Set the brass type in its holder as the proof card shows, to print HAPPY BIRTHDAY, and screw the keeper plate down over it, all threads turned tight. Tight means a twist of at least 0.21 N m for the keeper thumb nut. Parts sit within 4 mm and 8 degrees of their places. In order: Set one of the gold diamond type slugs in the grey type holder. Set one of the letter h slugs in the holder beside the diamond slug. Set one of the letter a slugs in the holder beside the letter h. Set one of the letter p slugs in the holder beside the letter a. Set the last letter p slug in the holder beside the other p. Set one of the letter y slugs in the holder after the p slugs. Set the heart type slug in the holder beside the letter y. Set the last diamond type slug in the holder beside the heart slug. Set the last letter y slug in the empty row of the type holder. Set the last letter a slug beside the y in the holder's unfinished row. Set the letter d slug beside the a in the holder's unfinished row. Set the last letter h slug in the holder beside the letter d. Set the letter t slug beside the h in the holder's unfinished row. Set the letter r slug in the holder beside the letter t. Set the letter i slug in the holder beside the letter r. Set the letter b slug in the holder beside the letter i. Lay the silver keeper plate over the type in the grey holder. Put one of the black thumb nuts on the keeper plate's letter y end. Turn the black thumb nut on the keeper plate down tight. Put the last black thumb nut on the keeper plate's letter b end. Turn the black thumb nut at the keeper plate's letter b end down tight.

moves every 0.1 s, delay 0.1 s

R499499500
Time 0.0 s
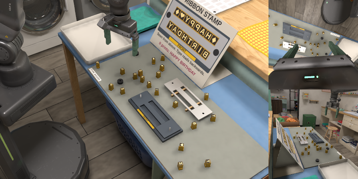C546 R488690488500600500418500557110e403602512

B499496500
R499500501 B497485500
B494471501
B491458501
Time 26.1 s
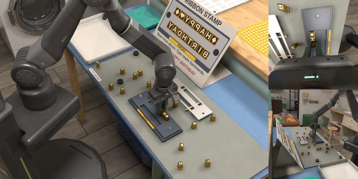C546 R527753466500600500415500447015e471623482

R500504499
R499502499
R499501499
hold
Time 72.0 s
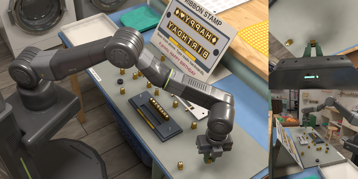C546 R567751408500600500599500511015e492657450

R480485523500495500500
R472493533500493500500
R466497540500493500500
R464499544500492500500
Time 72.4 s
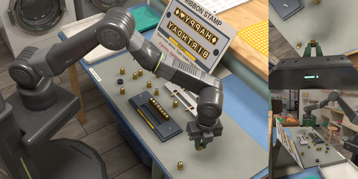C546 R557746419500600500598500518015e486643455

R463499544500491501500
R463499544501492501500
R462499544501492500500
R462499544500492500500
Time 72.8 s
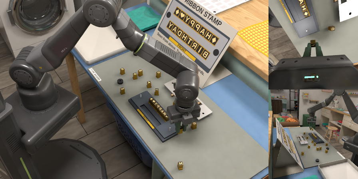C546 R541746438500600500595500530015e477629466

R463499544500491500500
R463499543500491501500
R463499543500492501500
R464499543501492500500
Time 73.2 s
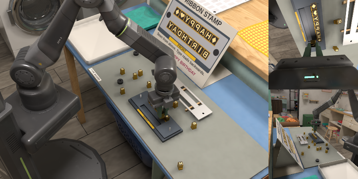C546 R525746457500600499590500543015e467619476

R466499540501492500500
R472499532500494500500
R479499523500496501500
R488500513
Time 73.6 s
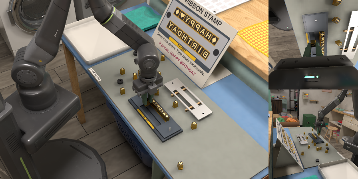C546 R512746472501600499586500552015e458613484

R495502505501499500500
R498508501
R499513500
R499513501
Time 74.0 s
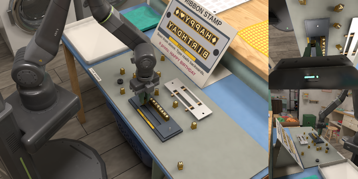C546 R510748474500600500585500553015e458613486

R499508501
R499503500
hold
hold
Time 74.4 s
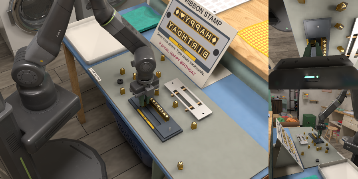C546 R510752474500600500585500553015e461615486

hold
R499502502
R498504503
R498506502
R498506501
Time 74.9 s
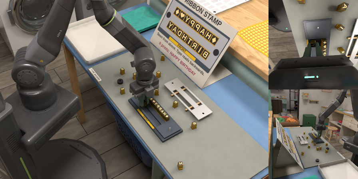C546 R510753475500600500585500553015e462616487

R498505501
R498503501
R499502501
R499501501
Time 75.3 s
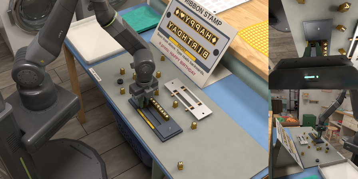C546 R509755475500600500585500553015e463617487

hold
hold
R499500501500500500511
hold
hold
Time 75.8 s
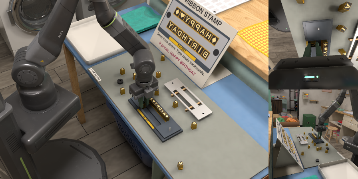C546 R509756475500600500585500553017e463617487

hold
R499498500
R499495499
R499491500
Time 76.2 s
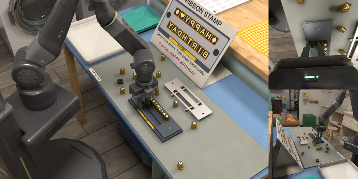C546 R509755476500600500585500553026e463617487

R499487501
R500488506500502500500
R502492513500504500500
R505497525500507500500
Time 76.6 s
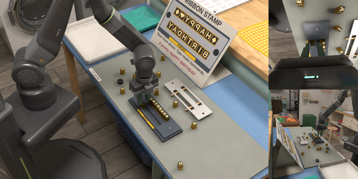C546 R510751477500600500586500551026e460615487

R508499537500510500500
R509500545500512500500
R510500548500513500500
R509499545500512500500
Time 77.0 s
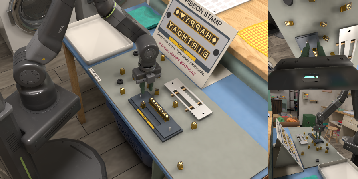C546 R513751494500600500593500537026e460616495

R507499538500511500500
R505500527501508500500
R503500515501504499500
R501502506
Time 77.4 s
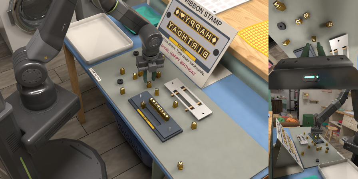C546 R516751508500600500597501524026e461618504

R499505502
R499506500
R498505500
hold
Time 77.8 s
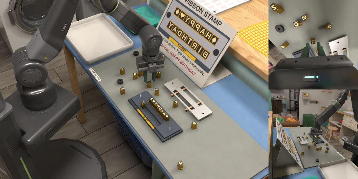C546 R517753509500600500597500523026e462619505

R499500500
hold
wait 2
R499504500
R499509500
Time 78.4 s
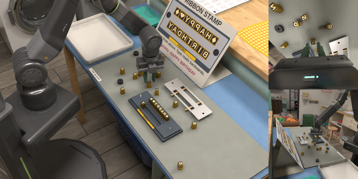C546 R517754509500600500597500523026e462620505

R499512500
R498511500500501500474
R498507500
R499502500500500500500
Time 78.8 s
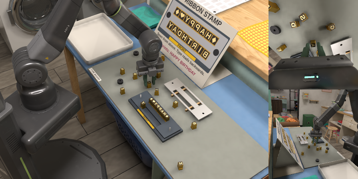C546 R517759509500600500597500523026e465622507

hold
R499500499
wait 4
R499494500
R498487500
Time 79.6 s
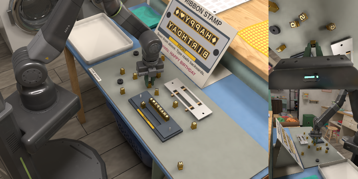C546 R517759509500600500597500523015e466623507

R498474498500499500500
R498466494500498500500
R497472483500496500500
R496485471500493500500
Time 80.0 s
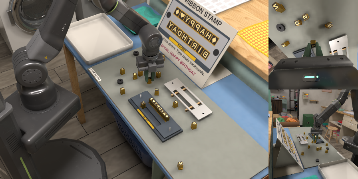C546 R516750508500600500597500524015e460617504

R494494458500490500500
R492498449500488500500
R492499446500487500500
R492499449499487500500
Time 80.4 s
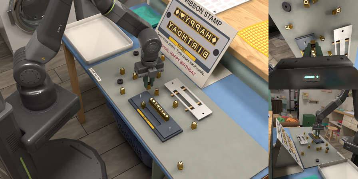C546 R514746491500600501593500538015e458614494

R493499459499490500500
R495499470499493500500
R497500483499496500500
R498502493500498500500
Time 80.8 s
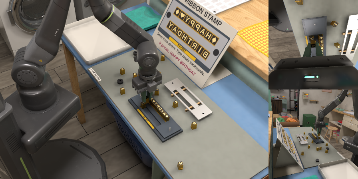C546 R512746473500600500586500551015e458613485

R499508499
R499514500
R499513501
R500508501
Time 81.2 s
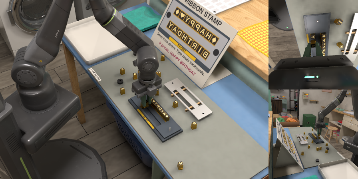C546 R512749471500600500585500553015e460615484

R499503501
hold
R499499500
hold
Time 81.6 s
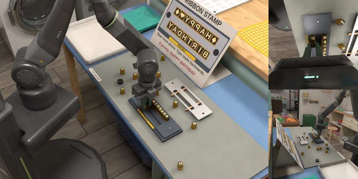C546 R512752471500600500585500553015e462616485

hold
R499502501
R498504503
R498505503
R498506502
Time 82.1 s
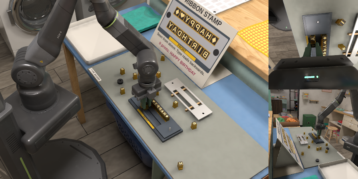C546 R512753472500600500585500553015e463616485

R498506501
R498504501
R499502501
hold
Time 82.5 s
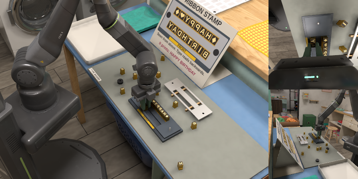C546 R511755472500600500585500553015e464618485

hold
hold
hold
R499500501500500500511
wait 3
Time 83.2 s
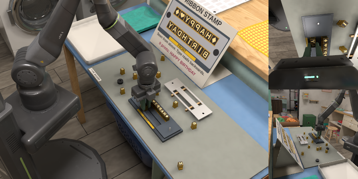C546 R511755472500600500585500553019e465618486

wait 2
R499498500
R499495500
R499491500
R499487501
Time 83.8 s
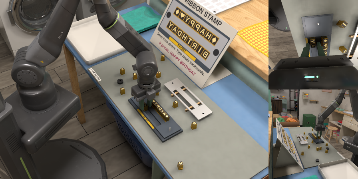C546 R511755473500600500585500553026e464617485

R498488506500501499495
R496493515500502499500
R493497528500504500500
R490499542500506501500
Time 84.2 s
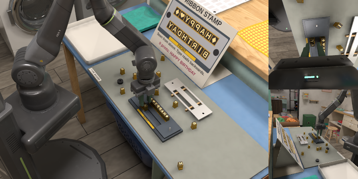C546 R511751476501600500586499552022e460615487

R489500552500507500500
R489500556500507500500
R488499556500508500500
R488499556501508500500
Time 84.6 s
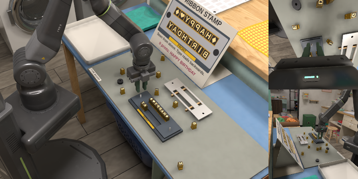C546 R506751496500600499590500543021e457614498

R489499552501507500500
R490499544501506500500
R492500531500504500500
R496500518500502500500
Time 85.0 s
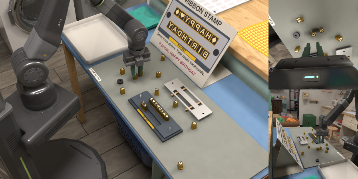C546 R502751518500600500594500533021e452614509

R498502508501501500500
R499505502
R499507500
R499505499
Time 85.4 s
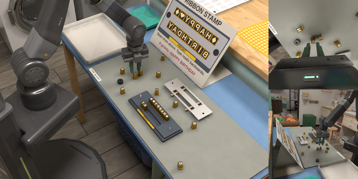C546 R501752523500600500595500531021e452615513

R499502499
hold
R499500500
hold
hold
